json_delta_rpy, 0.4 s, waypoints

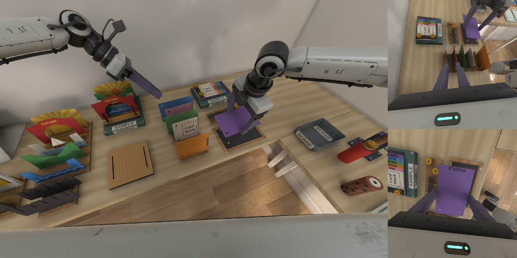R 488 -184 85, 16 2 -99, -92 -35 -16, 100. L 559 115 165, -1 -62 -78, -90 -33 27, 22. Base. Head -2 54. Camera 143 -3 503, 59 -2 -81, -4 -100 0

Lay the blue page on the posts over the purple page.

{"right": {"position": {"x": -12.7, "y": -15.5, "z": -38.0}, "rotation": {"roll": -4.1, "pitch": 7.9, "yaw": -1.8}, "grip": 0.75}, "left": {"position": {"x": 4.9, "y": 21.8, "z": -28.0}, "rotation": {"roll": 3.5, "pitch": -6.9, "yaw": -2.1}}, "base": {"forward": 0.2, "left": 0.2, "turn_left": 0.0}}
